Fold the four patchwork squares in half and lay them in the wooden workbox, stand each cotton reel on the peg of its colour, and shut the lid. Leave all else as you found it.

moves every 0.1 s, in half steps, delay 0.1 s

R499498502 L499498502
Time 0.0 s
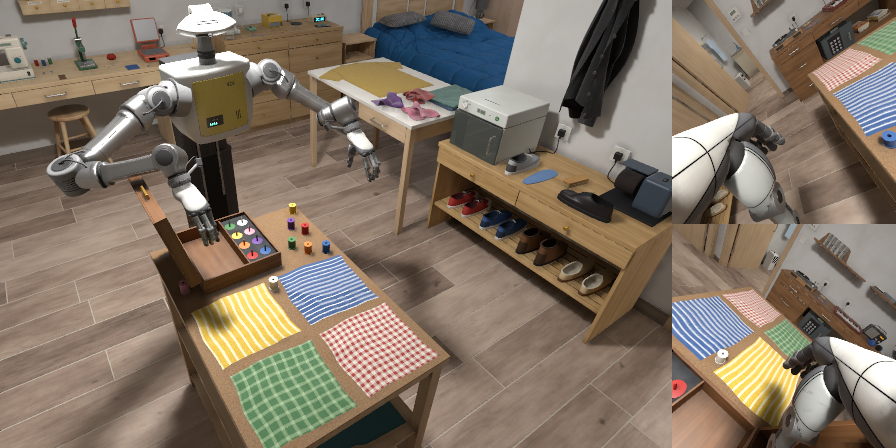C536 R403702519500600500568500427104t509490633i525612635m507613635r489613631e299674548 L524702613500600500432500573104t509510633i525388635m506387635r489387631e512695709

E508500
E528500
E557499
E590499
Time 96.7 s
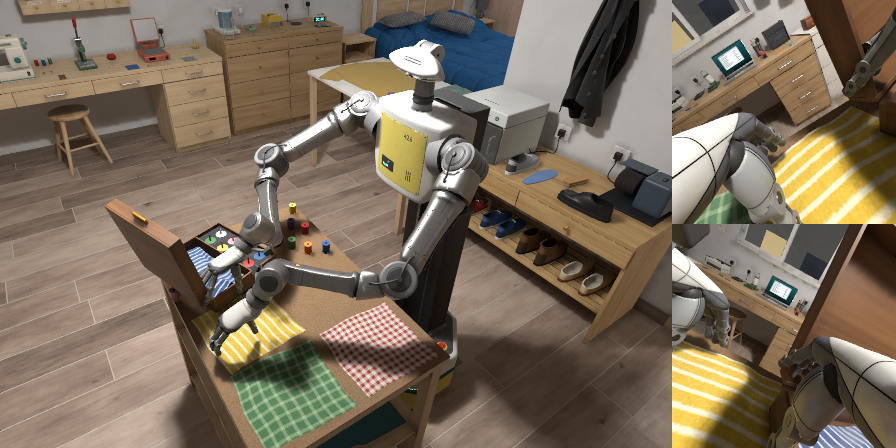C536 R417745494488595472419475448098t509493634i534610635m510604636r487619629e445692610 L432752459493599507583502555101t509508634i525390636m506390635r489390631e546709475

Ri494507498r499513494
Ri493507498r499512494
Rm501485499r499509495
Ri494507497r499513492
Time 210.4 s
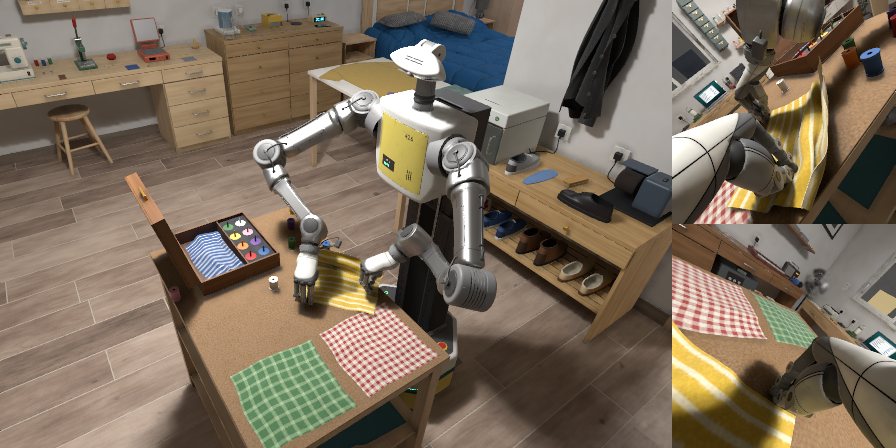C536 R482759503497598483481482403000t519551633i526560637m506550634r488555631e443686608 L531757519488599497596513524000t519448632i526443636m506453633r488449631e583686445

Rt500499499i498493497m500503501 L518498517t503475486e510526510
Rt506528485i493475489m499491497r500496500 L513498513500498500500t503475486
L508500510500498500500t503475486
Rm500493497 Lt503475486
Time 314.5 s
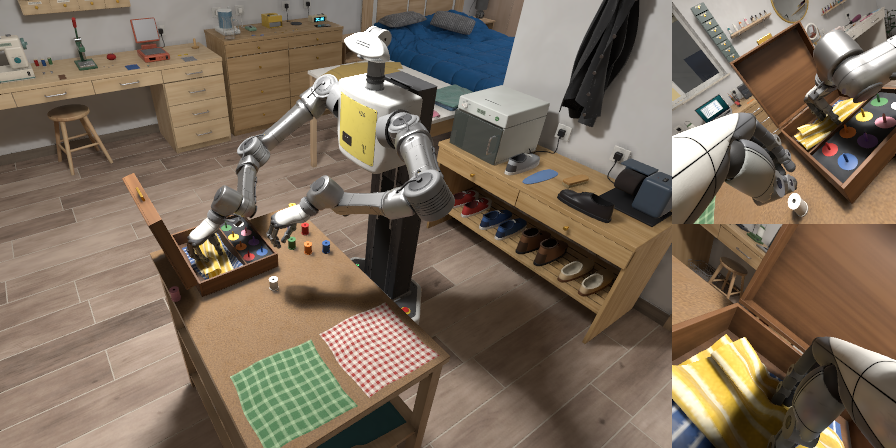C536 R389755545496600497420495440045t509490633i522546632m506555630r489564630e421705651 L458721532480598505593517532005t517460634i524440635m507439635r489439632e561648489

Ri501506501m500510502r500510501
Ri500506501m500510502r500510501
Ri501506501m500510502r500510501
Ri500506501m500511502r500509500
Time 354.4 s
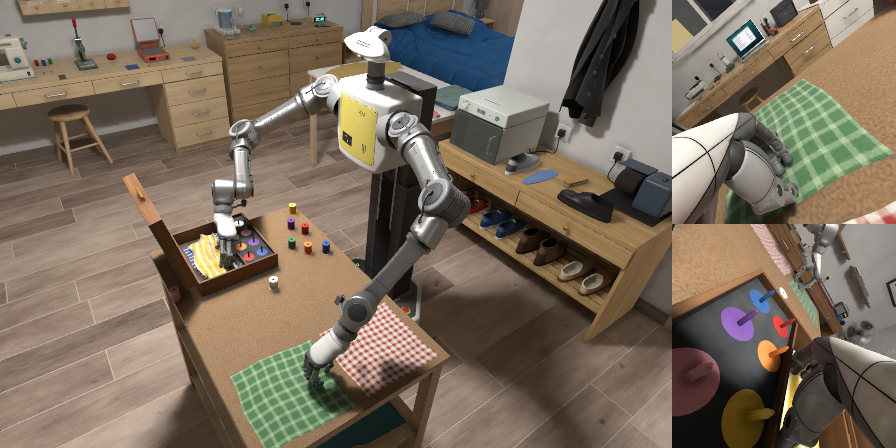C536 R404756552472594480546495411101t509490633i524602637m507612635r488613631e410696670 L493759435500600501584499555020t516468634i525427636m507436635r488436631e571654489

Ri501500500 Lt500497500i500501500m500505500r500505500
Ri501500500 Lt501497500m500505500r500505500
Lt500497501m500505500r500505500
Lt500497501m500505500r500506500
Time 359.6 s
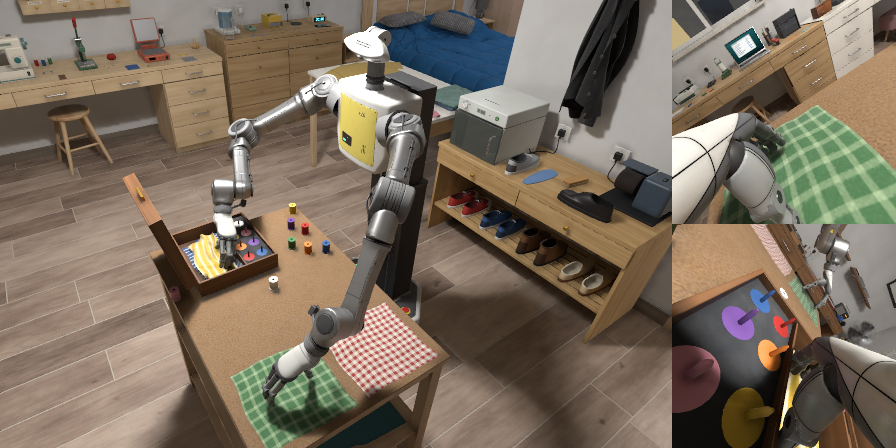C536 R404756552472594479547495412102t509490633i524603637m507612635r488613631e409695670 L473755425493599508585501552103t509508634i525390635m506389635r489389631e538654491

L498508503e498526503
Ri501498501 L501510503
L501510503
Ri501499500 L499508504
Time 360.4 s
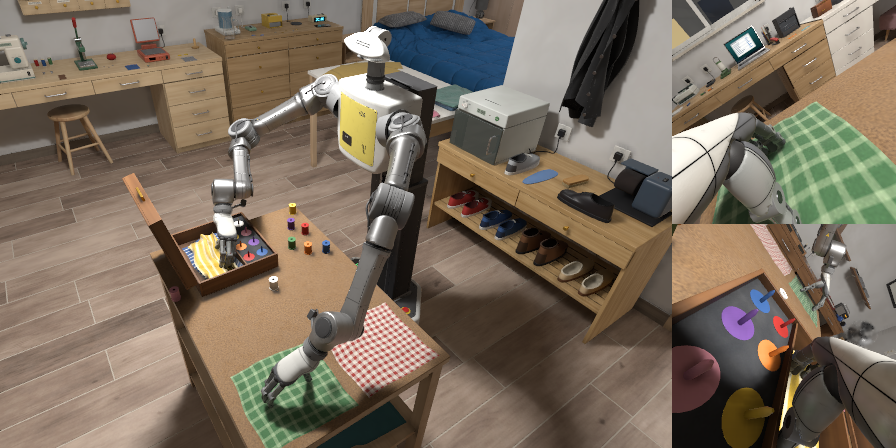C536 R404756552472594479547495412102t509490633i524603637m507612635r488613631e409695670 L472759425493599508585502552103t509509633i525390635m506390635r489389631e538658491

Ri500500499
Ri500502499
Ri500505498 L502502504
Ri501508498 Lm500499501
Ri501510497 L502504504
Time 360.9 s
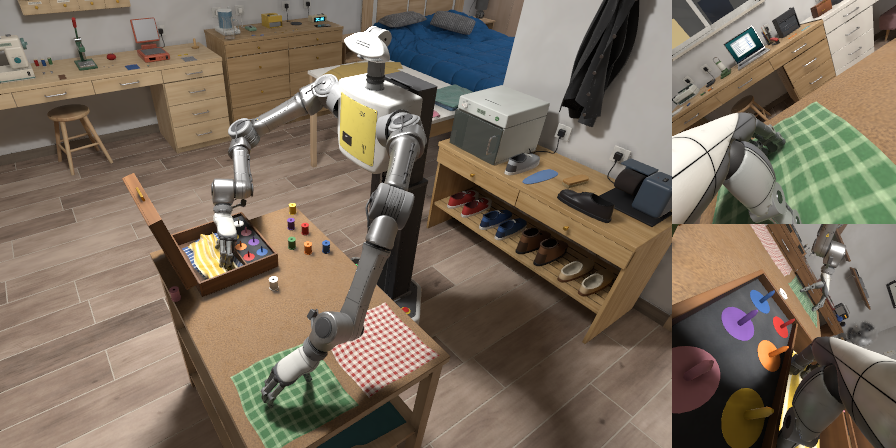C536 R404756552472594479547494412100t509490633i524600638m507612635r488613631e409695670 L472759424493599508585502553103t509509633i525390635m506390635r489389631e538659492

Ri501511496
Ri501511496
Ri501511496 L502506504
Ri501510496
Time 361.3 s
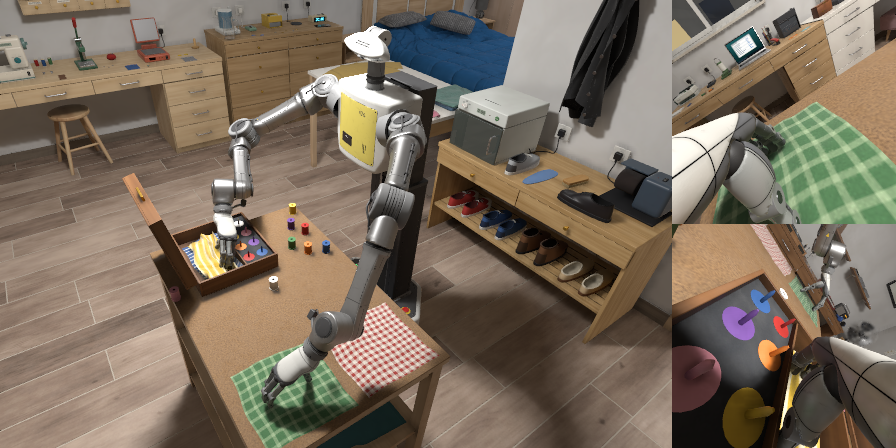C536 R404756553472594479547495412103t509490633i524606637m507612635r488613631e409695670 L472759424493599508585502553103t509509633i525390635m507390636r489389631e538659492

hold
Ri501507497 Lt500498501
Lm499497500
hold
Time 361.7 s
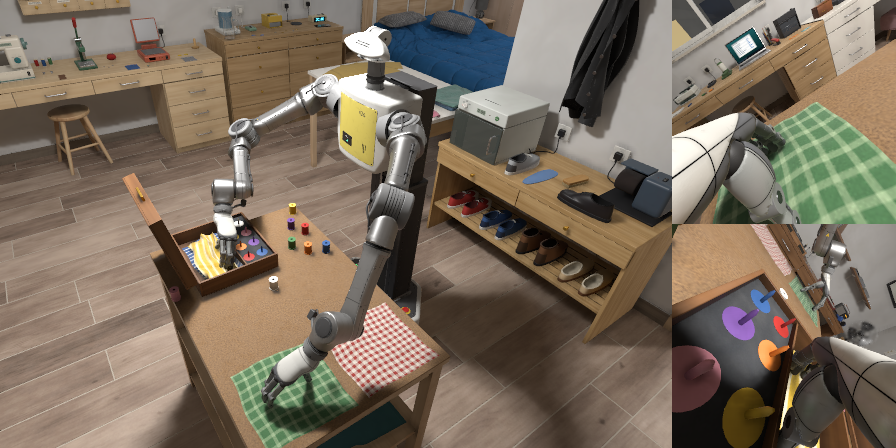C536 R404756553472594479547495412104t509490633i525613635m507612635r488613631e409695670 L472759424493599507585502553103t509509633i525390635m507390636r489389631e538659492

hold
Li500504500m500501500r500503500
Lt501495501i500507501m500506500r500506500
Lt501491501i500510500m500509500r500509500
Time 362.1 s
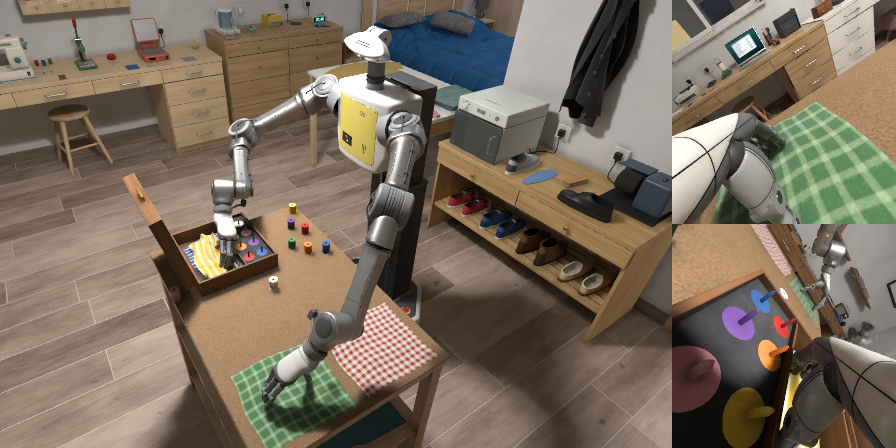C536 R404756553472594479547495412104t509490633i525613634m507612635r488613631e409695670 L472759424493599507585502553103t509509633i525391635m507390635r489390631e538659492

Ri501504498 Lt502488501i500505500m500512500r500505500
Lt502488500i500503499r500505500
Ri500504499 Lt501494501i500503500m499506501r500505500
Lt501493501m499506501
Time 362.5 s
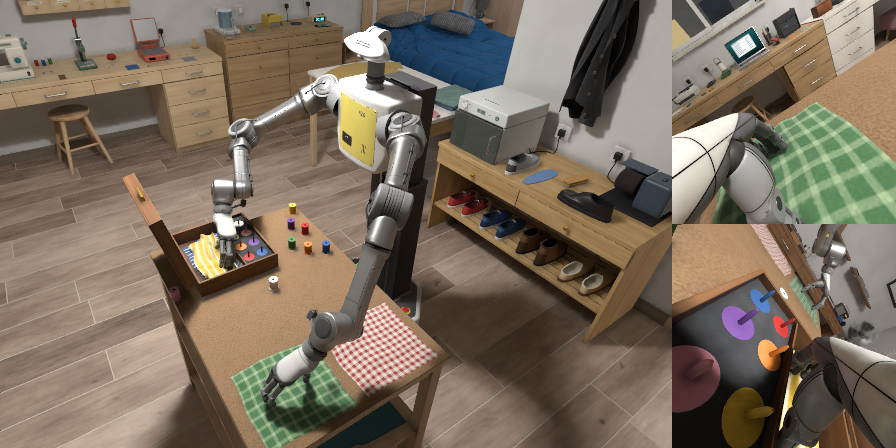C536 R404756552472594479547495412104t509490633i525613635m507612635r488613631e409695670 L471759424493599508585502553089t510502633i525400635m507395635r489399631e538659492

Lt500499500
Ri500501500 Lt500499500
Ri500499500
Ri500498501
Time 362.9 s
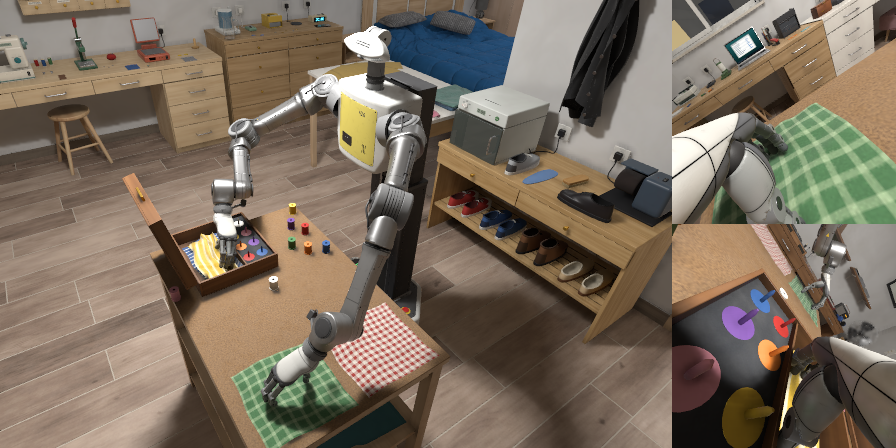C536 R404756552472594480547495412104t509490633i525617633m507612635r488613631e409695670 L471759424493599508585502552087t510503633i525403636m507396635r489402631e538659492

Ri500497501
hold
hold
hold
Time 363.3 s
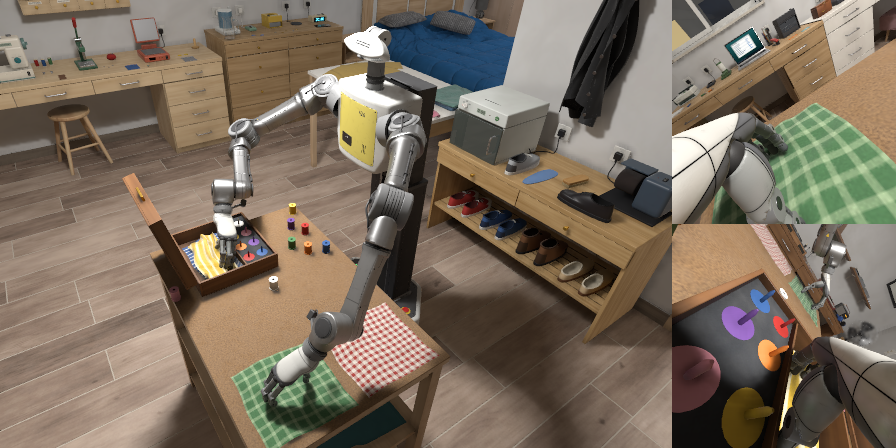C536 R404756552472594479547495412104t509490633i525611635m507612635r488613631e409695670 L471759424493599507585502552087t510503633i525403636m507396635r489402631e538659492

hold
L505504506t500494501i500502500m500502500r499502500
Ri500503499 Lt501480501i500509500m500506500
Lt502466499i499516499m500510500r500502500
Ri500503499 Lt502460497i499518499m499513500r500502500
Ri501503499 L499506504t502466496i499514499m499513500r500505500
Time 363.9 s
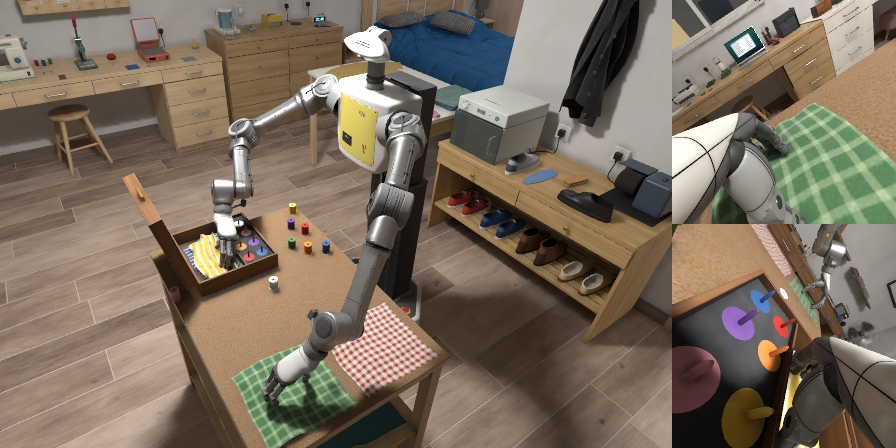C536 R404756552472594479547495412104t509490633i525612635m507612635r488613631e409695670 L472759424493599508585502552074t511495634i524412635m507399635r488404631e538659492

Lt501480496i500509499m500512499r500508500
Lt499498499i500507499m500514500r500510500
Lt498506501i501503500r500511500
Lt498508502i501500500m500510500r500511500
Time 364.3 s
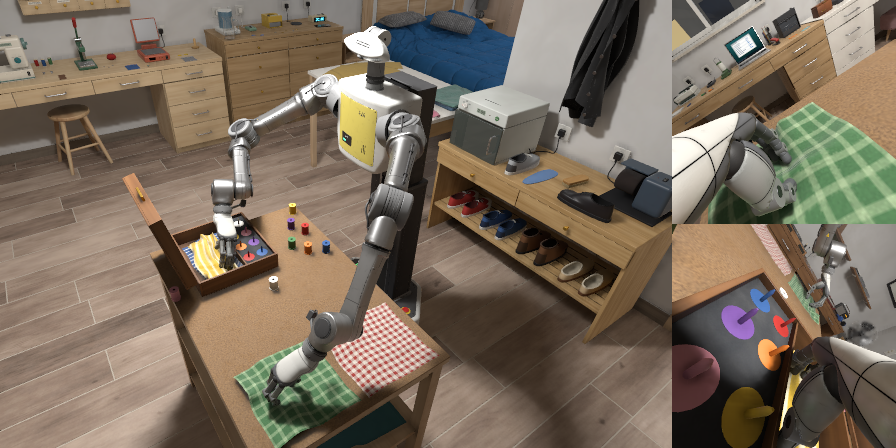C536 R404757552472594480547495412104t509490633i525614634m507612635r488613631e409695670 L471759424493599507585502553031t516464631i524426634m506409634r489410631e538659492

Ri500499500 Lt498507502i501498501r500510500
Lt498505501m500507500r500507500
L506508509t499504501i500498501
hold
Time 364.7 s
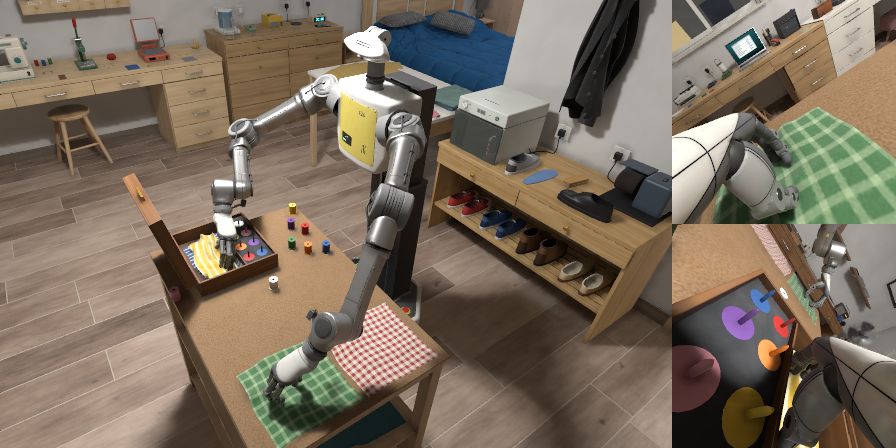C536 R404756552472594480547495412104t509490633i525611635m507612635r488613631e409695670 L471759424492599507585503553037t515472633i525426635m506412635r489425631e538659492

Lt499504501
Ri500505498
Lr500501500
Ri500506498
hold
Ri500506498 L507506507t499506501i500498501m500505500r500498500
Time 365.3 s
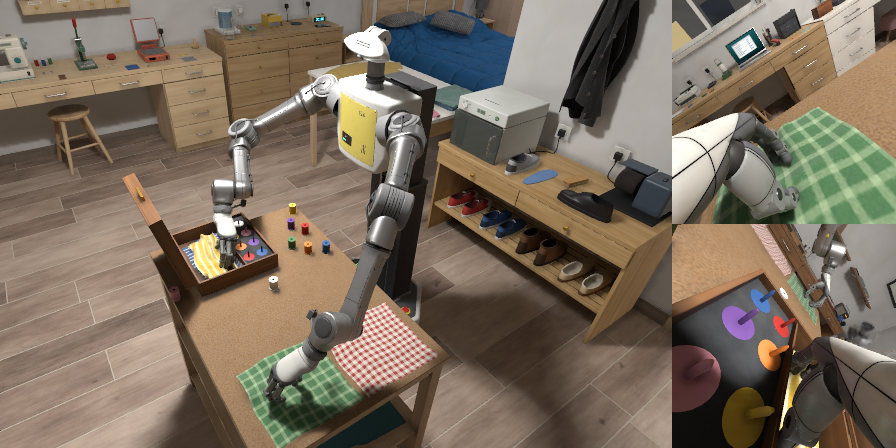C536 R404756552472594479547495412104t509490633i525611635m507612635r488613631e409695670 L471759424492599507585503553038t515473633i525425635m506412635r489427631e538659492

L509502508502500497500t497516502i500487502m501496501r500486502
L510498510t496525502i500476502m500484501r500473502
Ri501500499 L510496510t495528501i500468499m500484501r500468500e504500501
Ri501498500 L509494508t496529498m500480499e513506499
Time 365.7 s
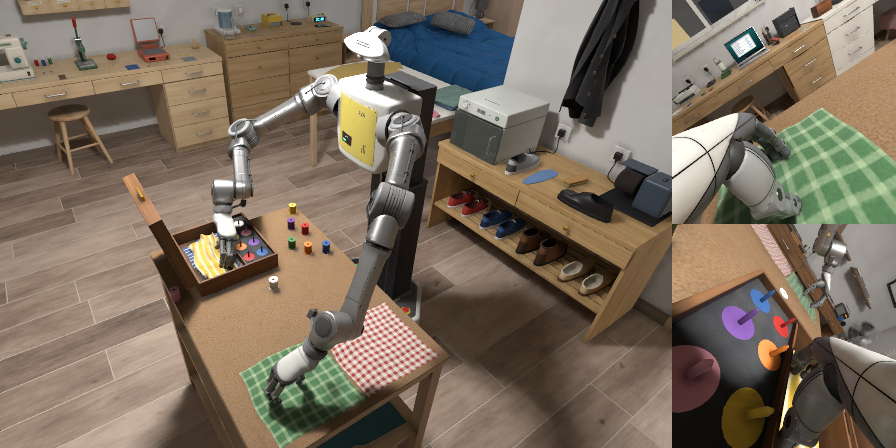C536 R404756552472594480547495412104t509490633i524616634m507612635r488613631e409695670 L472758425494599508585501553067t512488636i525406638m506403637r489406634e538658491

Ri500497501 L507494507500500500500t497521495m500485498r500488498
L508496506497500501500t499508498m500492498
L505496506t500501500m500500499
L505494506t501496501m500503500
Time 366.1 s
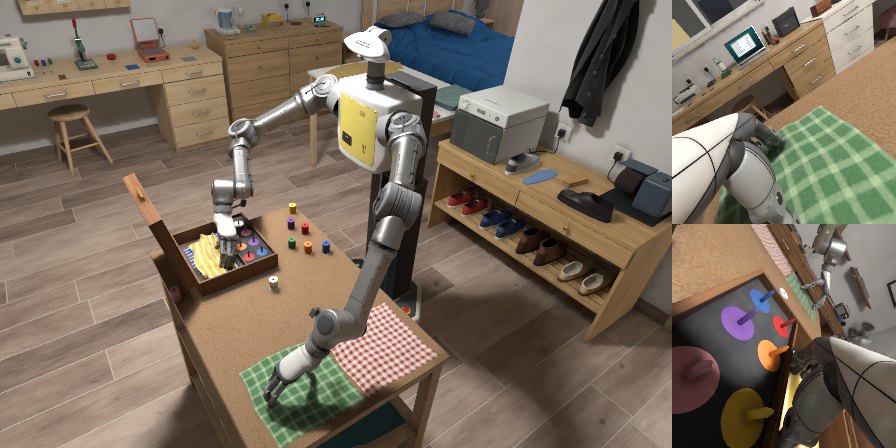C536 R404756552472594480547495412104t509490633i525614634m507612635r488613631e409695670 L473758425494600507585502553104t508513632i525389635m506386635r489389632e542657491

Ri500499501 L506494509
L507496507498498499500
L507496507
Ri501499500 L505498506
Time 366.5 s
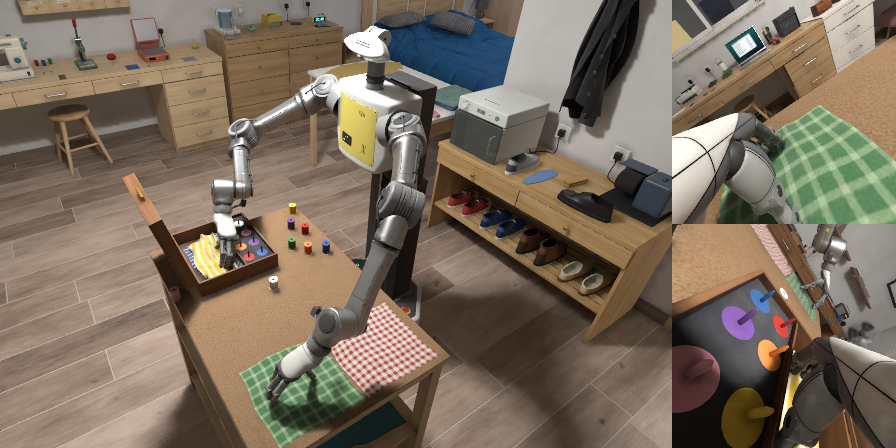C536 R404756552472594480547495412104t509490633i524611635m507612635r488613631e409695670 L474758426494600506585502553103t509509633i525389635m506389635r489389632e544656490

Ri501501500 L505496506497500501500
L505498506
Ri500504499 L507498507
L505498506500498500500
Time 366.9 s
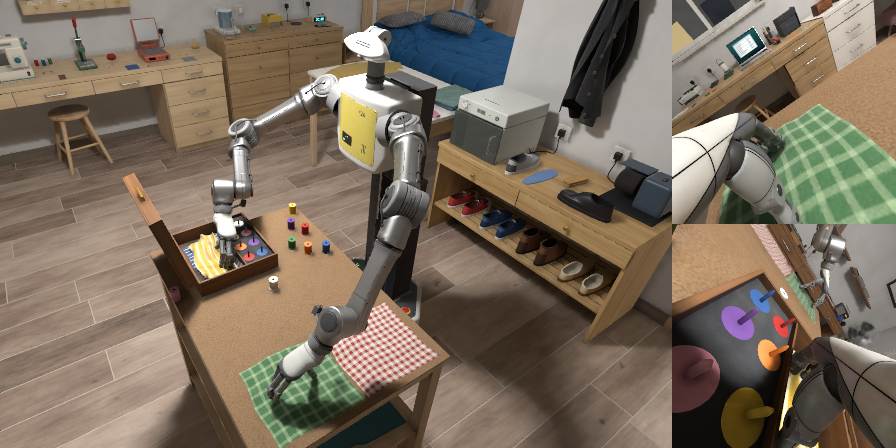C536 R404756552472594480547495412104t509490633i525610636m507612635r488613631e409695670 L475758426494600505585502553103t509509633i525389635m506389635r489389632e546656490

Ri500503499 L505498506
L505498506
L505498506
L504500505
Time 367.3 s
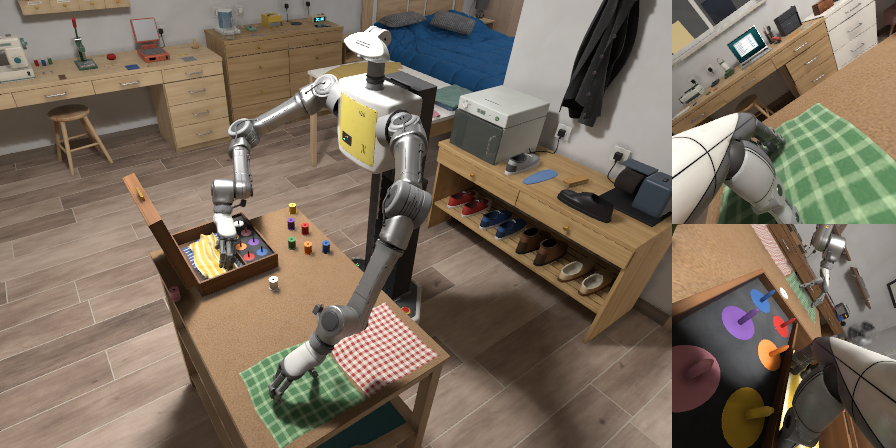C536 R404756552472594480547495412104t509490633i525613635m507612635r488613631e409695670 L476758427494600505584502554103t509509633i525389635m506389635r489389632e548655490

L504502505
L504504505
L504504505
L502504504
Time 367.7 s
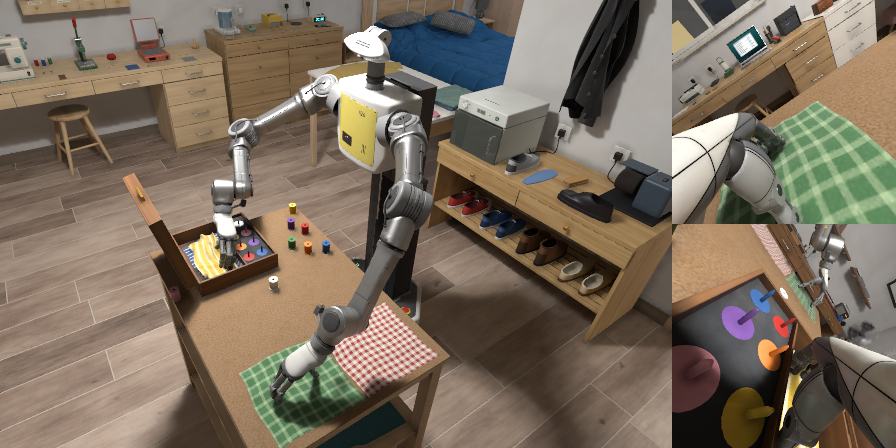C536 R404756552472594480547495412104t509490633i525613635m507612635r488613631e409695670 L477759427494600505584502554103t509508633i525389635m506389635r489389632e549656489

Ri500499500 Lt500498501m500502501r500502500
Lt500493502i500503501m500504501r500505500
Lt500487503i500506502m500505501
Lt500484503i500507502m500506500
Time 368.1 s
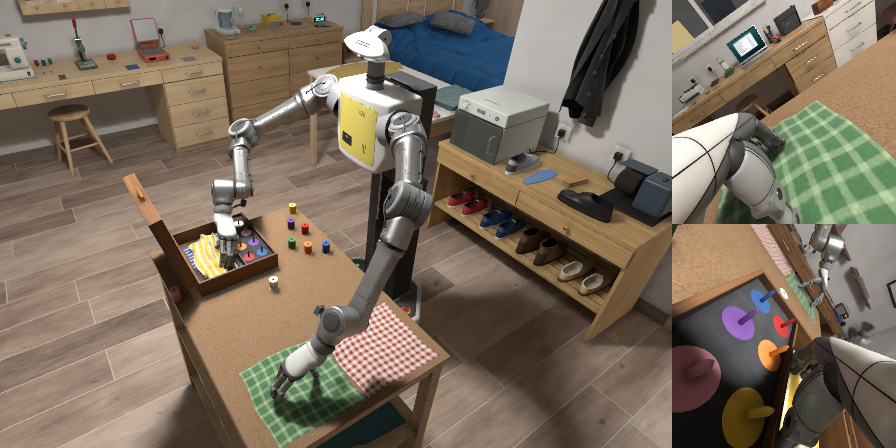C536 R404756552472594479547495412104t509490633i525612635m507612635r488613631e409695670 L477759427494600505584502554102t509508634i525391636m506389635r489392632e548656489

Lt500486502m500506500r500502500
Lt499493501i499500500m500504500
Lt499496500i500498499r500502500
Lt499499500i500497499m500501500
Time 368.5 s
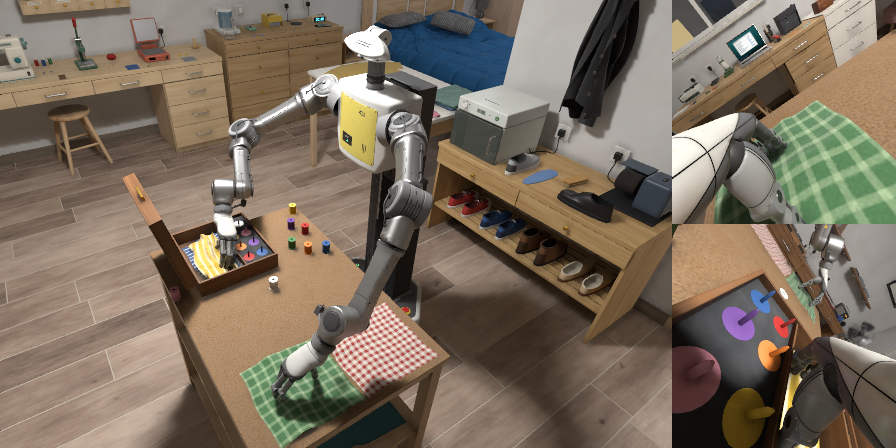C536 R404756552472594479547495412104t509490633i525612635m507612635r488613631e410695670 L477759427495600505584502554093t510503635i524396637m507393635r489395632e548656490

Lt499499500i500497499r500502500
Ri500499500 Lt500499500
Ri500497501 Lt500499500i501495498
Ri500499501 Lt499500500
hold
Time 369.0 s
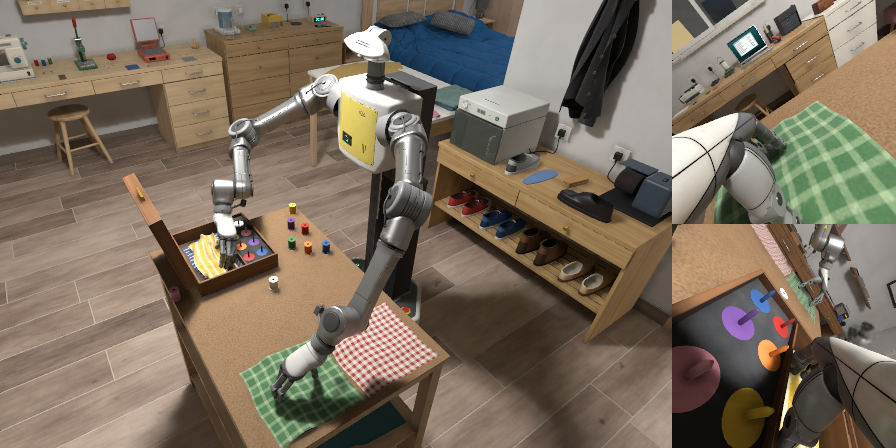C536 R404756552472594479547495412104t509490633i525612635m507612635r488613631e409695670 L477759427494600505584502554093t509505634i524397637m506394635r489397631e548656489

L502504504
hold
Ri500501499
Lt500501500i500494498
hold
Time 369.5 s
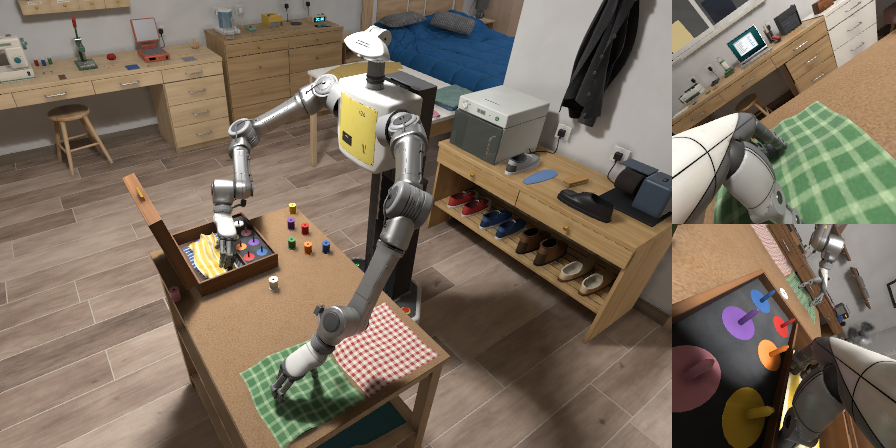C536 R404756553472594479547495412104t509490633i525611635m507612635r488613631e409695670 L477759427494600505584502554093t509505634i525397637m506394635r489397631e548656489

Ri500501500 Lt500495501i500498499m500501500
L502504504499500502500t500483502i500505500m500504500
L502504504498500503500t501470501i500512501m500508500
Lt501463501i499514501m500510501
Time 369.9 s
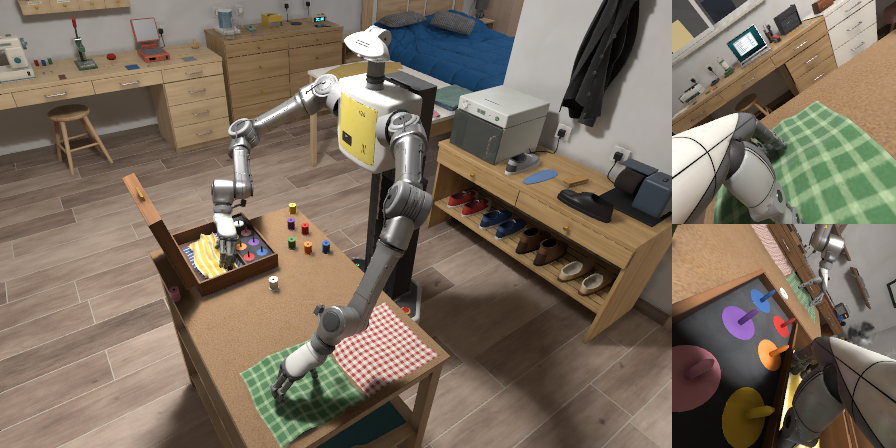C536 R404756553472594479547495412104t509490633i525613634m507612635r488613631e409695670 L477759427494600505584502554091t510504635i524399638m506395635r489397631e548656489

Lt501465499i500509499m500507500r500501500
L493506503498502503500t501469498i500504498m500505500r500502500
L492506502t500473497i500502498r500503500
Lt500475496i500503498m500505500r500505500
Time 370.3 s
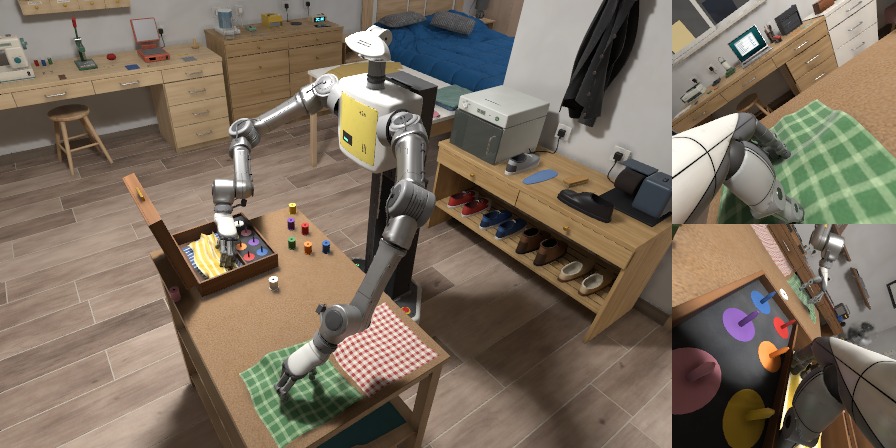C536 R405756553472594479547495412104t509490633i525613635m507612635r488613631e410695670 L478758428494600504584503554062t512488636i524415639m506405635r489398631e550656489

Lt501476494i500509497m500512499r500507500
L493504503t502477494i500514496m500520498r500509500
Lt500490497i500509498m500515499r500510500
Lt497514503i501497501m500503501r500514500
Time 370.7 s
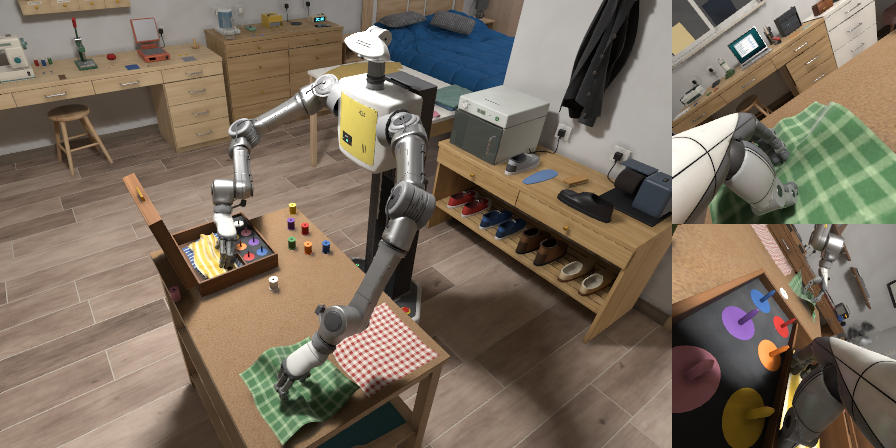C536 R404756552472594480547495412104t509490633i525613635m507612635r488613631e410695670 L477759427493600504584503554027t516464632i524424635m506417634r489406631e550657489

Ri501499500 Lt496520503i501489501m500494501r500507500
L504498505t497520502i501487501m500489501r500499500
Lt496522500i500488500m500488500r500492500
Lt496525500i500489500m500490500r500490500
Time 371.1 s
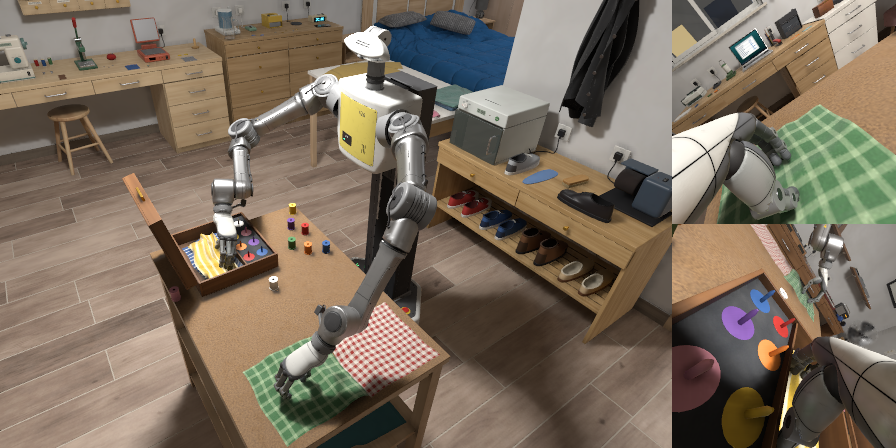C536 R404756553472594479547495412104t509490633i525612635m507612635r488613631e409695670 L477759427492600504584504554042t514475633i525417635m506416635r489416631e551657489

Lt496528499i500489500m500490500r500489500
Lt496525498
Ri499500500 Lt497520497
hold
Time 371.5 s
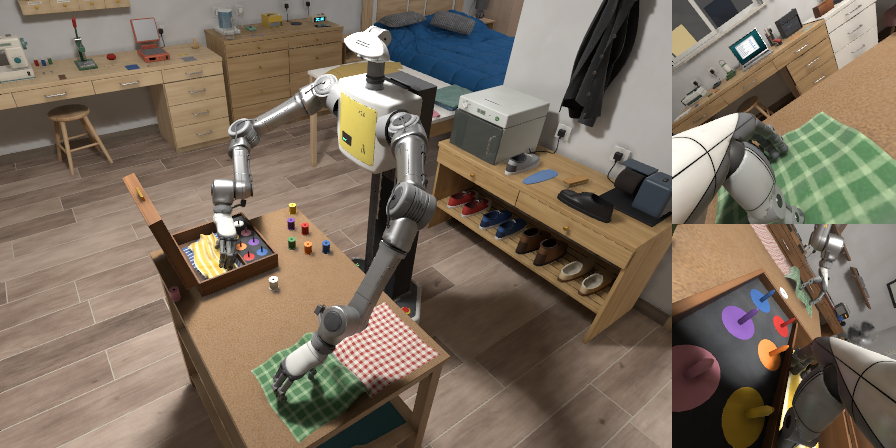C536 R404756552472594480547495412104t509490633i525612635m507612635r488613631e409695670 L477758427493600504584504554074t511495634i525405636m506404635r489404632e551657489

Ri499499500 Lt499506499
Ri500497501 Lt500501500
Ri500498501 Lt500502500i500494500m500494500r500494500
Ri501501500 L502490504t499505500i500491500m500491500r500491500
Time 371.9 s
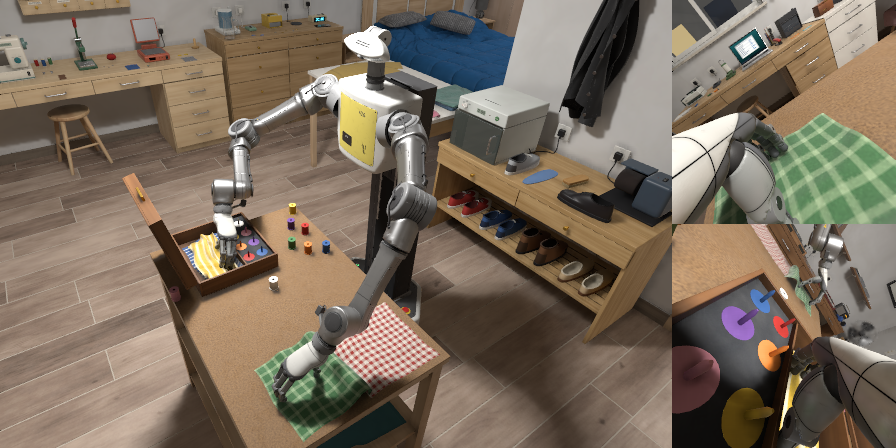C536 R404756552472594480547495412104t509490633i524611635m507612635r488613631e409695670 L477759427493600504584504554091t509509632i525403636m506402635r489402632e551657489

L502480504t499506499i500489500m500489500r500489500
L505472503500500500500t500502500i500495500m500492500r500492500
L507468505501498498500t500496502i500497500
L507468507
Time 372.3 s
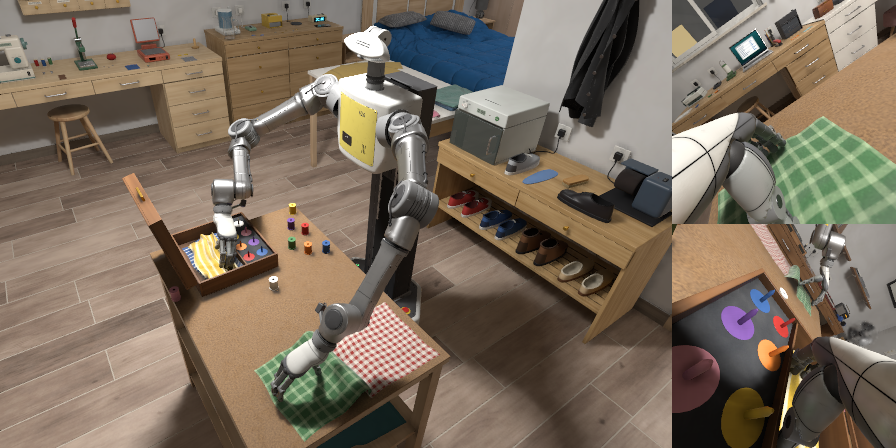C536 R404756552472594480547495412104t509490633i525612635m507612635r488613631e409695670 L477756427493600504584504554104t508514632i525391636m507391636r489390632e552654489

Ri500501499 L507474507501500498500
Ri500500499 L505486506t500498501
Ri500499500
Ri500496502
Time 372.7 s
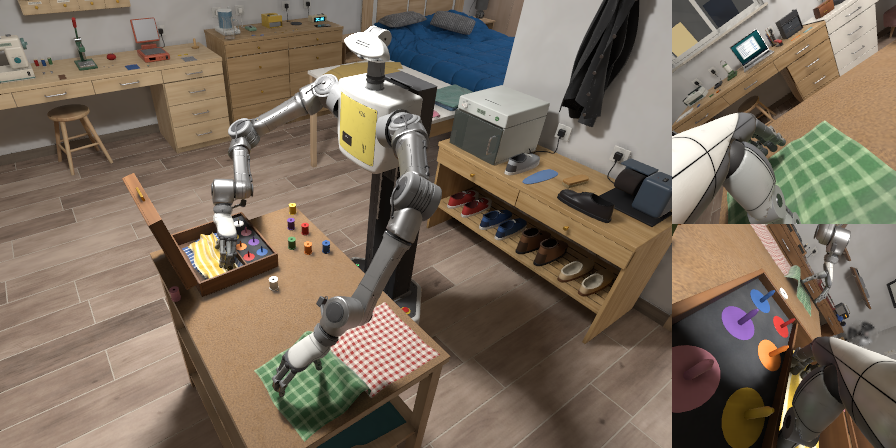C536 R404756552472594480547495412104t509490633i525612634m507612635r488613631e409695670 L478751428494600505584503554104t509509633i525390636m507389636r489389632e552649489

Ri500498502
Ri500500501
hold
Ri500501499
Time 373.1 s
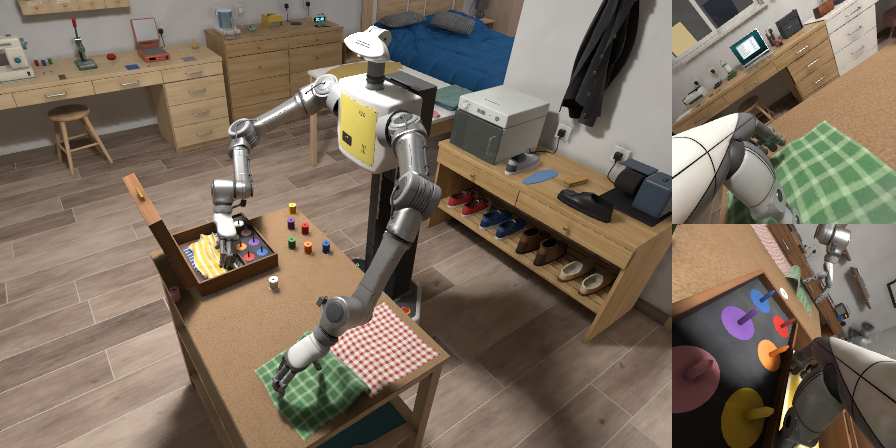C536 R404756552472594480547495412104t509490633i525610635m507612635r488613631e409695670 L478751428494600505584503554103t509508634i525390636m507389636r489389632e552649489

Ri500502499
hold
Ri501505498
R501496503i501506498
R501492503i501507498 L499508504501500496500
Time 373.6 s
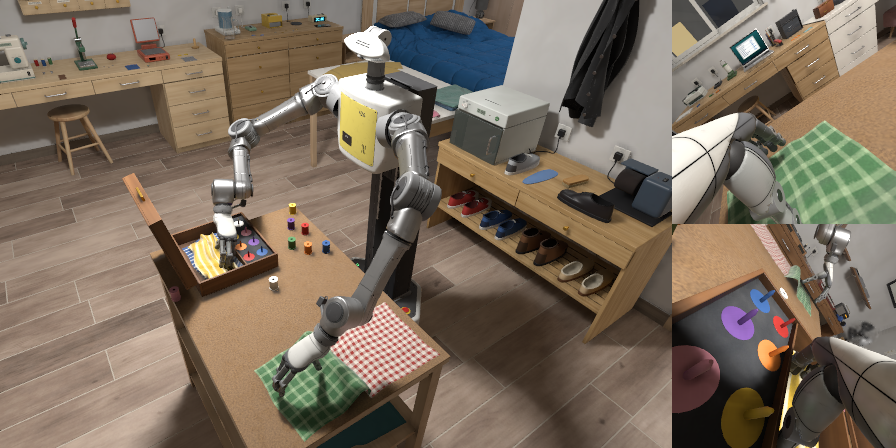C536 R404756552472594479547495412104t509490633i524608636m507612635r488613631e409695670 L478751428494600505584503554103t509508634i525390636m507389636r489389632e552649489

R501484503 L498514503503500492500
R500474500i500503499 L497516505503502492500
R500466500500502500500i500499500 L498512503503500495500
R499458502 L499512504503500495500
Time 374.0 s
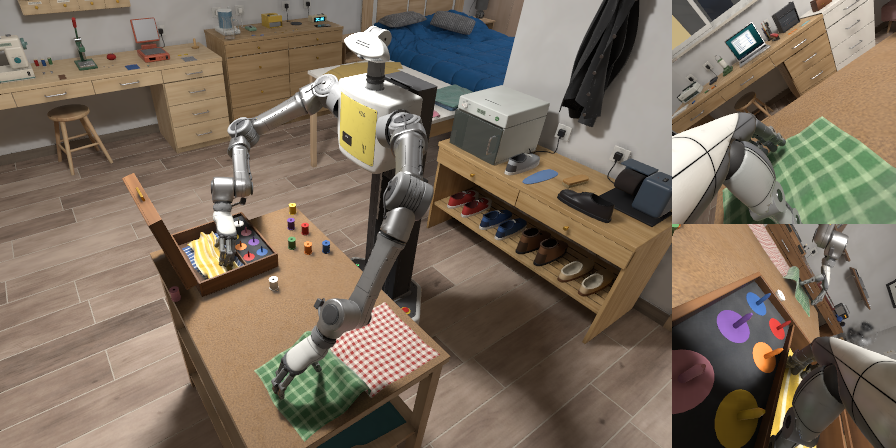C536 R404753552472594479547495412104t509490633i525615634m507612635r489613631e409693671 L478754428498600506584498554103t509508634i525390636m507389636r489389632e547649490

R498454503501502498500 L501510503e479520502
R494452501501506496500 L499508504e493522503
R493452500502512494500 L503504502e496518499
R490452500504518491500 L498500499501500498500e485516504
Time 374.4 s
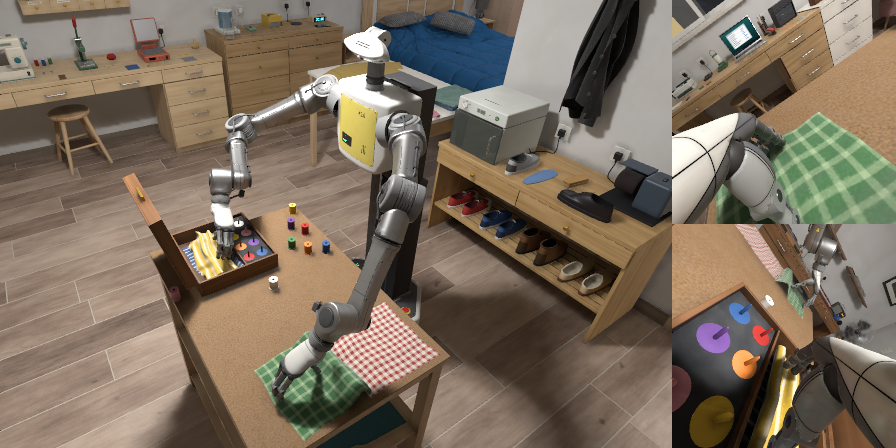C536 R403745552473594481544495411104t509490633i525613634m507612635r489613631e407689671 L478757429500600508584495554103t509508634i525390636m507389636r489389632e544652490

R488456504505522489500 L492500497t500497501i500501500m500501500r500502500e479522505
R488462504505524489500 L484496491t500492502i500504501m500502500r500505500
R488472507502526489500 L480496491t500488502i500506501m500503500r500505500
R488480507501528491500 L478498490t500503499i500498500m500499500r500498500
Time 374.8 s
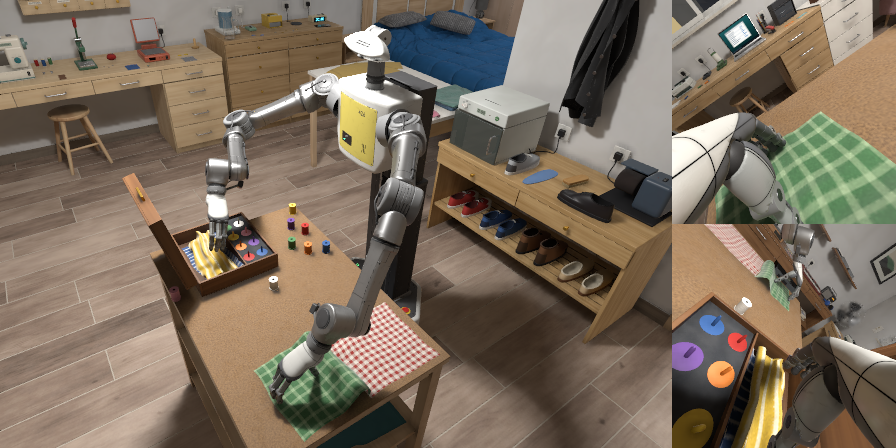C536 R401736552477597487530495405104t509490633i525613634m507612635r488613631e406685670 L476757427501600509584494554099t509506634i525391636m507390636r489391632e542654490

R487482508501528491500 L478496490
R489486509501526491500 L479496488e476542510
R489486509501526491500 L479496488
R489486509501526491500 L482498488
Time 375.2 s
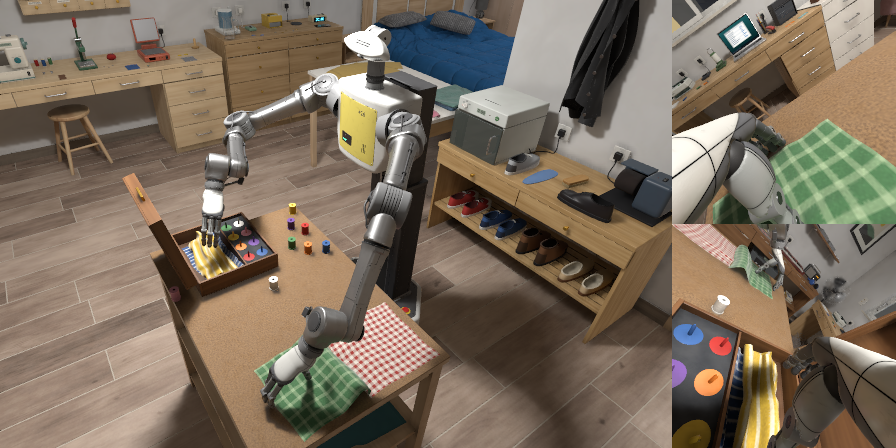C536 R399733553482598492513494401104t509490633i525613634m507612635r488613631e406686671 L472757424501600509584494553101t509507634i525390636m507390636r489389632e537659492

R489486509501528491500 L481496489
R490490510500528493500 L483498493
R490492510500526493500 L489494498e488542511
R490492510500526493500 L500488500498498503500e504516501
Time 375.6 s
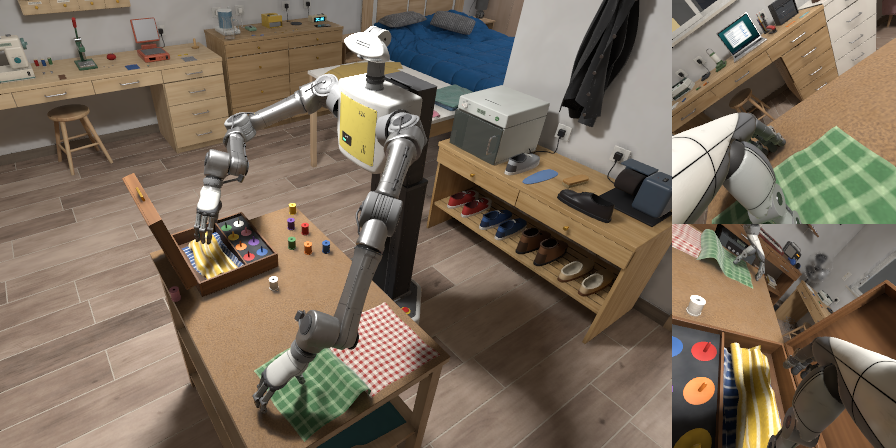C536 R396730555487599496490495401104t509490633i525613634m507612635r488613631e406688671 L467758421501600509584494553102t509508633i525390636m507390636r489389632e532667494

R490490510500528493500 L509480501e515494496
R492490512498528492500 L512470503498498506500e520480489
R489494512497526493500 L518468502498500506500e528480490
R487494513499526494500 L523468499498500506500e531488490
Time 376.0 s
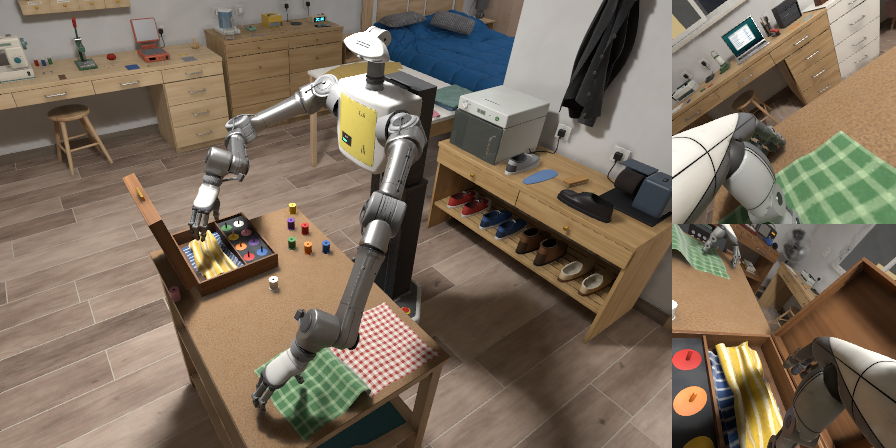C536 R395729557492600498472496404104t509490633i525613634m507612635r488613631e407690671 L467755420499600508584496554103t509508633i525390636m507389636r489389632e535665493

R489498512499528494500 L527474496e529500493
R489498512497528493500 L533476491501498503500e528504495
R489498512497528493500 L538476487501498503500e525506495
R489496512497528493500 L540474484499500504500
